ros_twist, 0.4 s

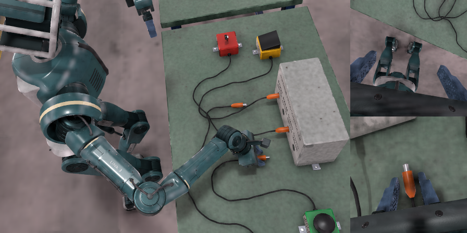R 578 -387 836, 48 -13 -87, -23 -97 1, 34. L 353 -4 1227, 0 0 -100, 0 -100 0, 110. Base. Camera 345 -785 1945, 0 51 -86, 95 -26 -16

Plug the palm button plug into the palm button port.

right_twist: {linear: {x: -0.001, y: -0.001, z: 0.000}, angular: {x: 0.00, y: 0.00, z: 0.00}}
right_gripper: {position: 0.000}
left_twist: {linear: {x: 0.000, y: 0.000, z: 0.000}, angular: {x: 0.00, y: 0.00, z: 0.00}}
left_gripper: {position: 0.110}
cmd_vel: {linear: {x: 0.000, y: 0.000}, angular: {z: 0.000}}
